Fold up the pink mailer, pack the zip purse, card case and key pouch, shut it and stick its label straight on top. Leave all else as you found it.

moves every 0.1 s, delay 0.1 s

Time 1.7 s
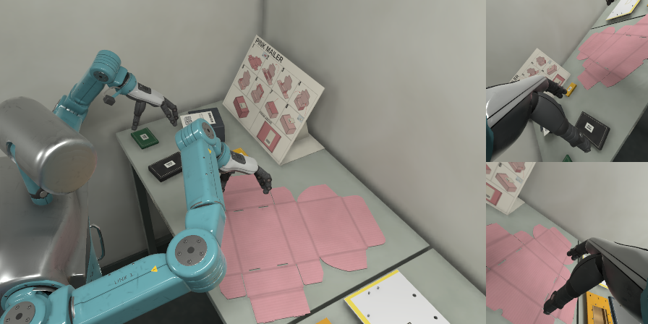C542 R498702450500600500598500520096t515488623i521606624m504606625e477668373 L435704522500600500402500479096t515512623i521394624m504394625e367707540

hold
R499496500e501509502 L500497500
R499489500e500519508 L499490500e506496500
R499483500e496521512 L499484500e509493499
R500484500e493520514 L499483500e507490499
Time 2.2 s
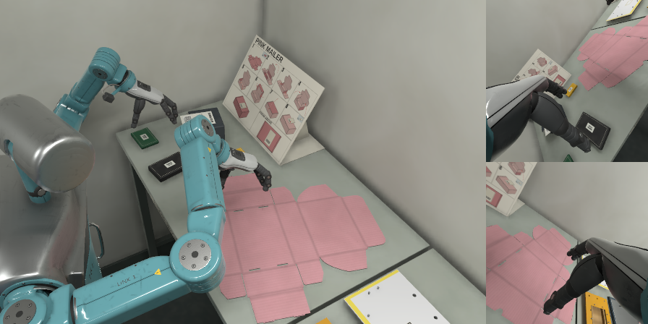C542 R498700450500600500598500521096t515488623i521606624m504606625e478672375 L435702522500600500402500479096t515512623i521394624m504394625e368706540

R500491500e492523515 L500489500e505492499
R502499500e493523513 L502497500e505499499
Re496514507
hold
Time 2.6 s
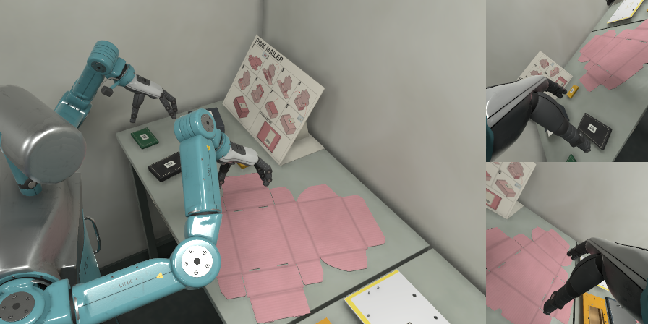C542 R499695450499600500598501520096t515488623i521606624m504606625e474681380 L435697522500600500402500479096t515512623i521394624m504394625e370703540

hold
hold
B501499503
B506495514
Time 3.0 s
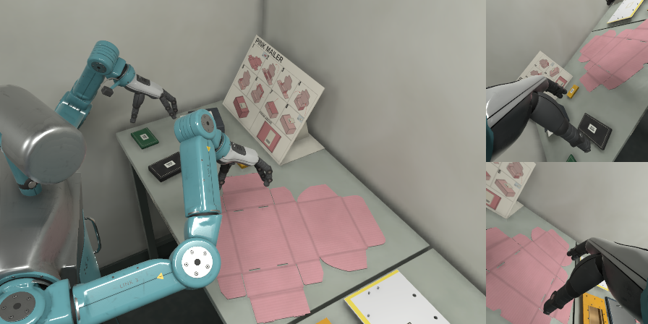C542 R499695450500600500598500521096t515488623i521606624m504606625e474682381 L435697522500600500402500479096t515512623i521394624m504394625e371704540

B514488531
B522482547
B526479557
B527478560
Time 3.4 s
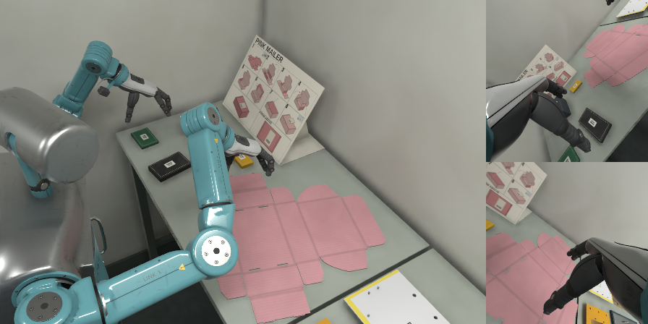C542 R500695458500600500596500529096t515488623i521606624m504606625e482682387 L431697523500600500404500471096t515512623i521394624m504394625e365704536

B526479557
B521483547
B514489532
B506495514
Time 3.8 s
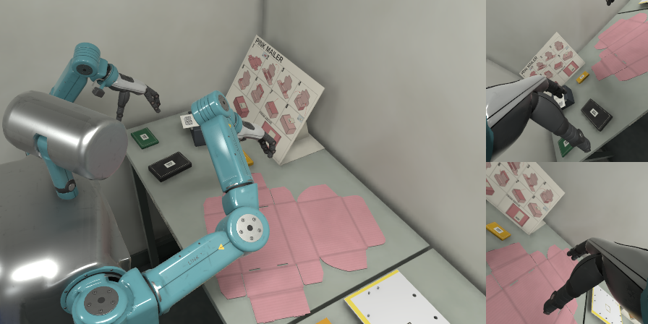C542 R503695474500600500589500546096t515488623i521606624m504606625e497682400 L423697526500600500411500454096t515512623i521394624m504394625e356704526

hold
hold
hold
hold
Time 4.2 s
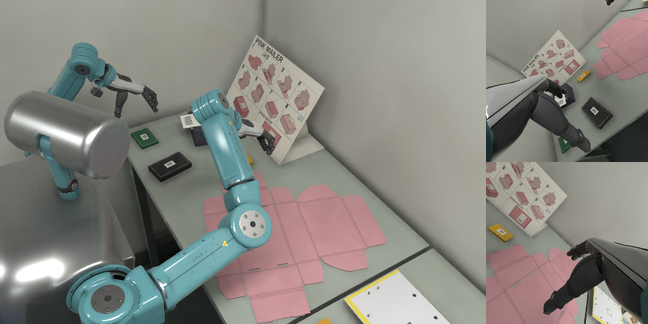C542 R503695475500600500588500547096t515488623i521606624m504606625e499682402 L422697526500600500412500453096t515512623i521394624m504394625e355703525

hold
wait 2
L503501501499500499500
L507502503497500497500
L513503506494500495500e507508500
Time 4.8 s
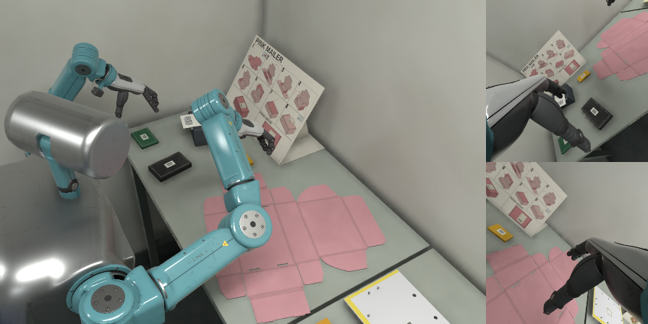C542 R503695475500600500588500547096t515488623i521606624m504606625e499682402 L423697526501600499412500453096t515512623i521394624m504394625e355704525

L519504508492501493500e510511500
L525505510490501492500e514513501
L531507512488500491500e517515501
L538510513486500489500e521517500
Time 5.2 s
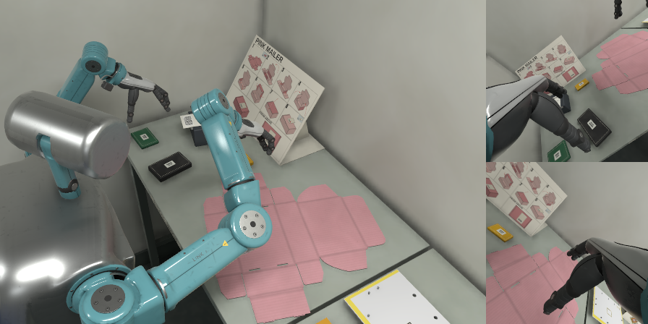C542 R503695475500600500588500547096t515488623i521606624m504606625e499682402 L432699529511598485412503453096t515512623i521394624m504394625e359707525

L544512513486501488500e525518499
L551515513486501488500e529517499
L557518511486501489500e533516499
L562520508487500490500e537514499
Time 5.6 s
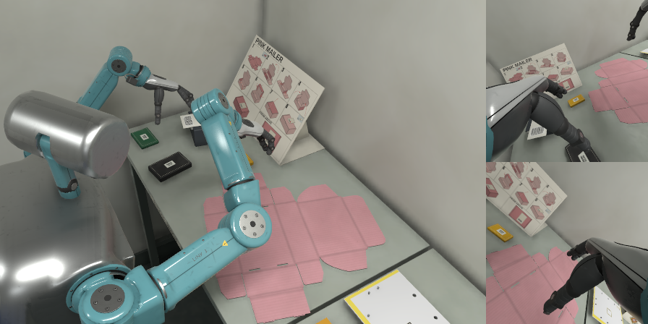C542 R503695475500600500588500547096t515488623i521606624m504606625e499682402 L450703533523591467412506454096t515512623i521394624m504394625e369714525

L567521503489500491500e540511498
L570523498492500493500e542508498
L570524494494501494500e543504497
L570524489497501495500e543500496
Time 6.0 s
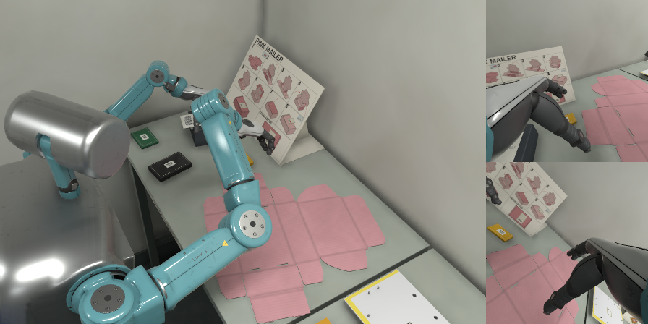C542 R503695475500600500588500547096t515488623i521606624m504606625e499682402 L482713533533580450412508454096t515512623i521394624m504394625e386718525

L567522486500501497500e542496495
L562521483502501498500e540493494
L557519483504501498500e537491494
L551516484507500498500e533489493
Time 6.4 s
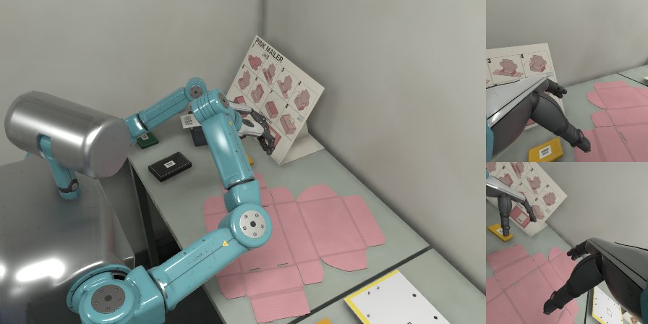C542 R503695475500600500588500547096t515488623i521606624m504606625e499682402 L509723526534579449411510456096t515512623i521394624m504394625e405716522

L544513486508500499500e530488493
L536510489509501499500e526487494
L529508491509501499500e521489494
L523505494508500499500e517490495
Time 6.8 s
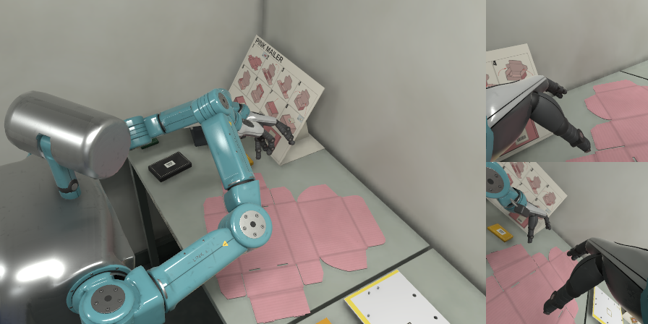C542 R503695475500600500588500547096t515488623i521606624m504606625e499682402 L527728521534584458410516459096t515512623i521394624m504394625e418711519

L517503496506500499500e512492496
L511502498504500499500e508495498
L505501499
hold
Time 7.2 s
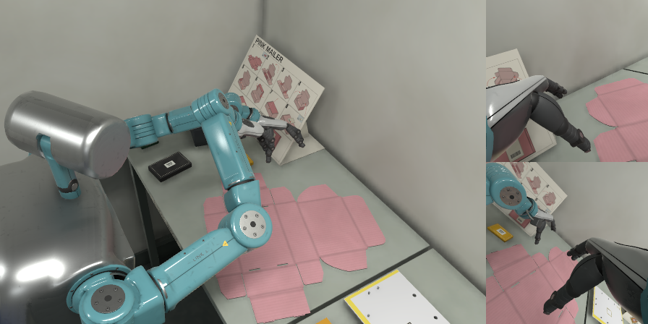C542 R503695475500600500588500547096t515488623i521606624m504606625e499682402 L533730520535587464410520461096t515512623i521394624m504394625e424707517

hold
hold
R503503497500496499500t500502501i500498501m500498500e507499492 Lt500498501i500502501m500502500
R507506493501492497500t500507501i500493501m500492500e514498483 Lt500493501i500507501m500508500
R512508488501488495500t500511501i500489501m500488500e519500474 Lt500489501i500511501m500512500
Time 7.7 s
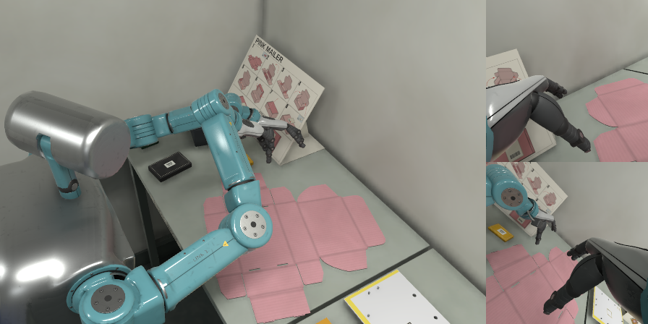C542 R503696475501600500587500549096t515488623i521605624m504606625e500682401 L533730519535586464410520461096t515512623i521395624m504394625e424707517

R514510485501485495500t500512500i500487500m500488500e520506470 Lt500488500i500513500m500512500
R514512483501484495500t500512500i500489500m500488500 L500500500t500488500i500511500m500512500
R514512483501483495500t500505500i500499500m500498500 Lt500495500i500501500m500502500
R514511483501483494500t500510501i500494501m500496500 Lt500490501i500506501m500504500
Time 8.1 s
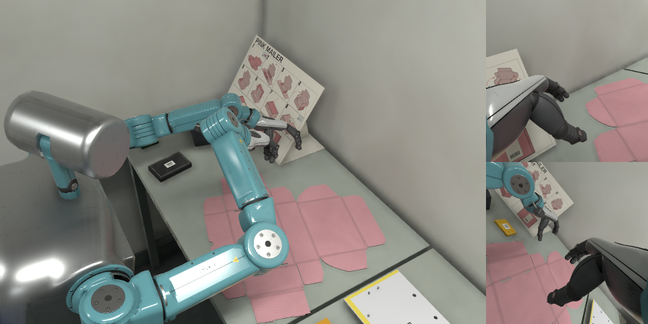C542 R509700469508600502575492566074t515502624i521590625m504592625e508685389 L533730519535587464410520461074t515498624i521410625m504408625e424707517

R514511483501484494500t500503500i500498500 Lt500497500i500502500
R513512483501484494500t500504500i500497500m500495500 Lt500496500i500503500m500505500
R513512482501483495500i500498500m500495500 Li500502499m500505500
R513512481501483495500t500505500i500497500m500498500 Lt500493500i500503500m500503500
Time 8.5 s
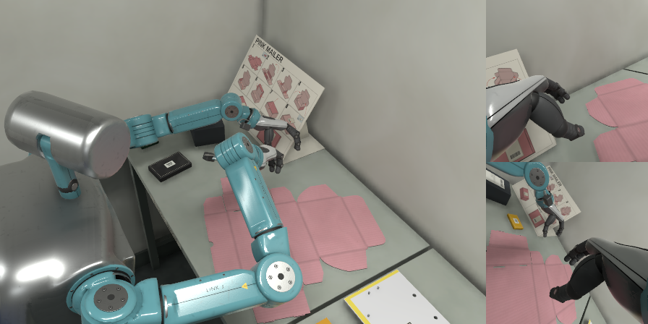C542 R514704463515599506558486580064t515509625i521587626m504589625e513691374 L533730519535586464410520461064t515491625i521413626m504412625e424707517

R513512481501484494500t501516498i500490499m500495499 Lt501482498i500511499m500506499
R513512482501484494500t500499500i500499500m500499500 Lt500499500i500502500m500501500
R513513481501484494500 Lt499506500i500498500
R513513480501484495500i500504500 Li500495500
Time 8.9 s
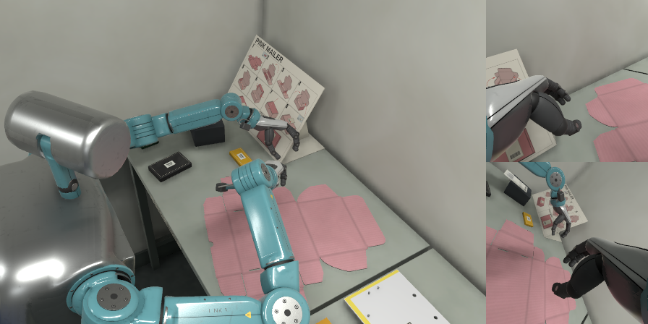C542 R520709455522597512535481592050t516517624i521581625m504584625e515696359 L534730519535586464410520461047t516481624i521420625m504417625e424707517

R513513480500483495500 Lm500499500
R513513480501483494500t500499500 Lt500502500
R513513479501484494500
R512514479501484495500
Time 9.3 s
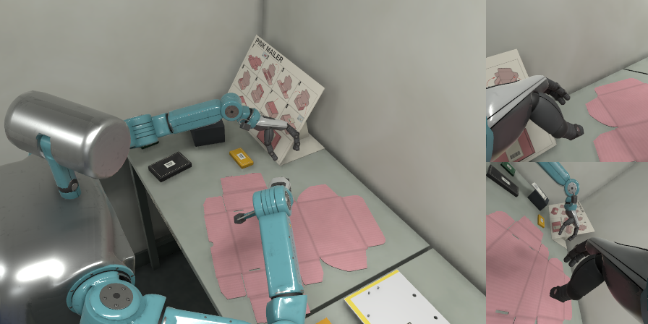C542 R525715446526595519509478597060t515509625i521584625m504584625e514699344 L533730519535586464410520461059t515490624i521416625m504416625e424707517

R513514479501483494500
R514514478501483494500
R514513477501484494500e494498477
R514513477501484494500
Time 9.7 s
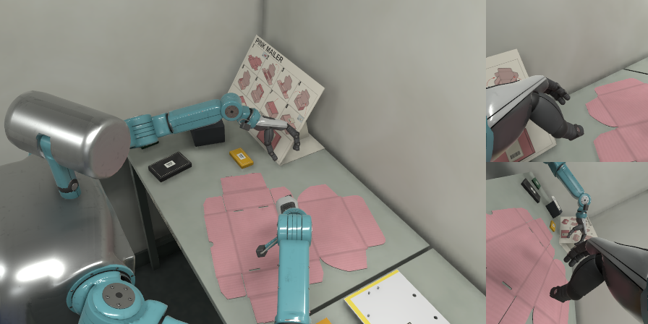C542 R531721436529591529480477595060t515509624i521584625m504584625e511701333 L533730520535586464410520461060t515491624i521416625m504416625e424707517

R513514478501483494500
R513514478501483494500
R513517478500484494500 L501504500
R510527483500488496500 L500517500
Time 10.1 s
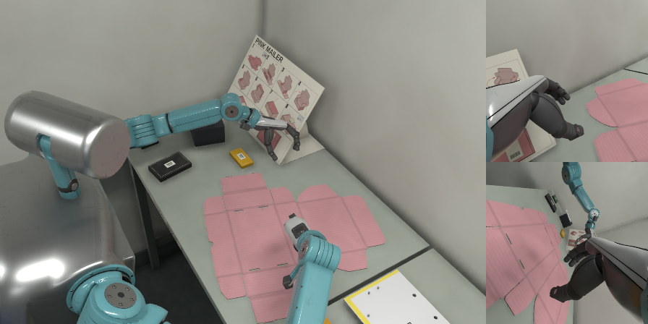C542 R537727427529588537456478587060t515509624i521584625m504584625e508702325 L534730520535586464410520461060t515491624i521416625m504416625e424707517

R506538490500493497500 L500531500
R503545496500497498500 L500542500
R501545499 L500544500
R498539501 L499539499
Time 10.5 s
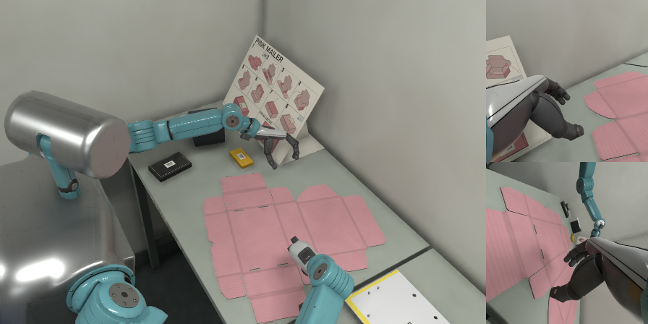C542 R540739422528587541445480581060t515509624i521584625m504584625e505708324 L534739519535586464410520461060t515491624i521416625m504416625e424712515

R496529502 L498529497
R492518503 L494518494
R488510505e499501499 L490510491
R488504507 L484504490
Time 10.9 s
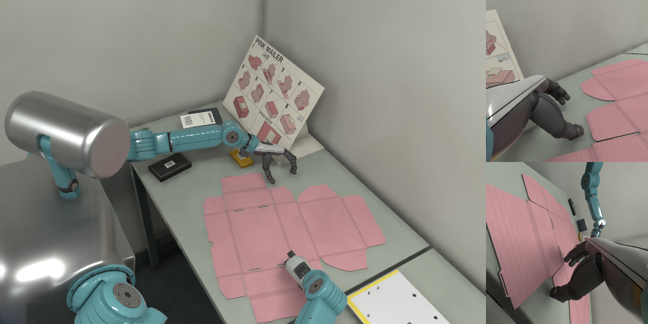C542 R538755423528587541444480581060t515509624i521584625m504584625e503714325 L532754518535586464410520461060t515491624i521416625m504416625e423718512

R492502508 L480503491
R501502511t503501500 L475503494
R509502513t504501500 L470502496t499503500
R513502514t504501500 L468502497t498504500e466502513
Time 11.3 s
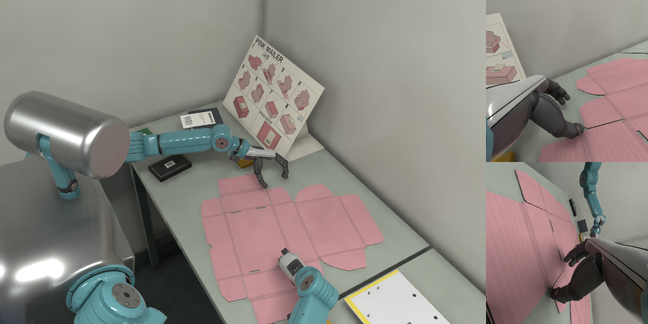C542 R535755426529587541444480581060t513509624i521584625m504584625e503713327 L524755515536586464410521461057t516488624i521416625m504416625e413721516

R513502515 L469502497
R510502512 L476502496t498505500
R506503509 L483502497
R504503505 L491502498
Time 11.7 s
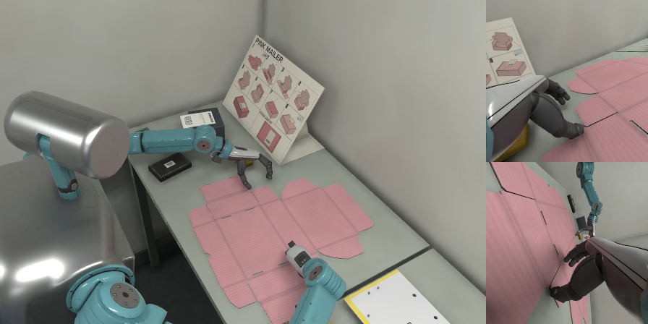C542 R540755431529587541444481581059t515510624i521584625m504584625e506714334 L512755513536586464410521461058t516489624i521416625m504416625e401722520

Lt498505500
Rt502500501
Lt497505499
Rt502499501 B499500500
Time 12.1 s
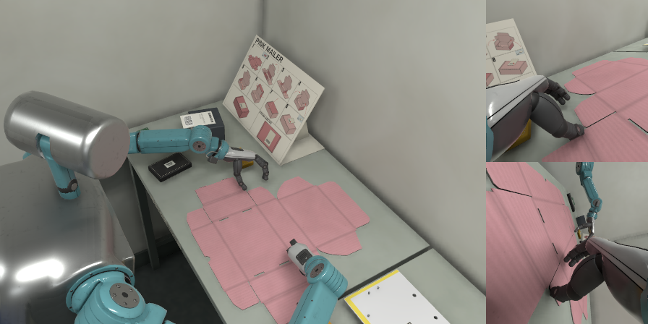C542 R541755433529587540445481581059t515510624i521584625m504584625e506714335 L510755513535586464410521461060t516491625i521416625m504416625e398722521

B491500500
Lt497503500 B477500500
B462500499
Rt506499500 L497502499501500500500 B452500499
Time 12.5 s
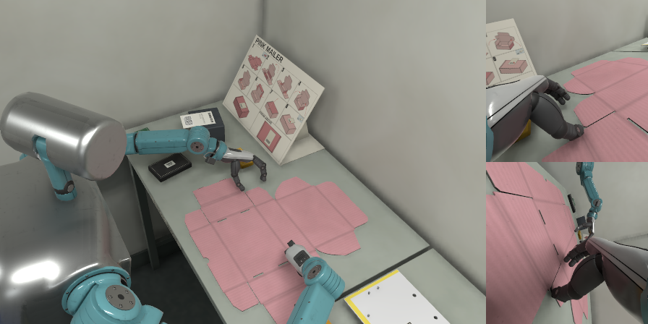C542 R538755431529587541444481581059t512510625i521584625m504584625e502714333 L506755511535586464410520461059t515490624i521416625m504416625e394722519

Rt506499500 B447500499
Rt506499500 B449500500
Rt506499500 B456500500
Lt499504500 B467500500
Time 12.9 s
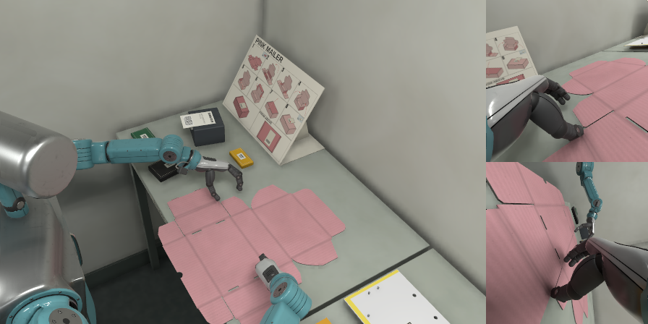C542 R520755421529587541444481581059t514510625i521584625m504584625e482715323 L489755501535586464410521461060t514491624i521416625m504416625e375722508

B482500500
hold
Rt504499500
hold
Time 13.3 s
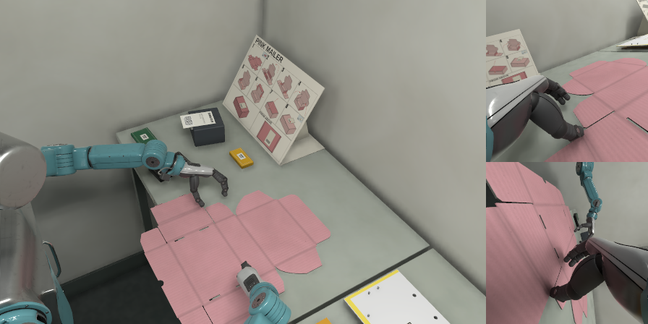C542 R508755415529586541444480581060t516509624i521584625m504584625e473715318 L477755495535586464410521461061t514492624i521416625m504416625e366722503

Lt499499500
Rt501498500
Lt499497500
Rt500498500
Lt499496500
Rt499498500 Lt499496501
Lt499496501
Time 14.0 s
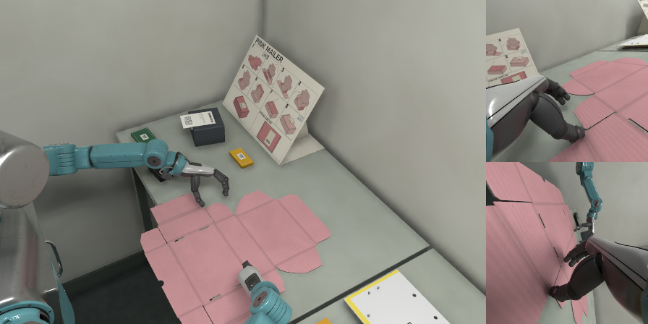C542 R509755415529587540445481581059t517510624i521584625m504584625e474714318 L478755495535587464410520461062t515493624i521416625m504416625e367722504

R501501500500500500500t499497500 L501501500500500500500t499496500
R501501500 L501502500
R501502500e497496503 Le500495497
Re494493505 L500502501e500490494
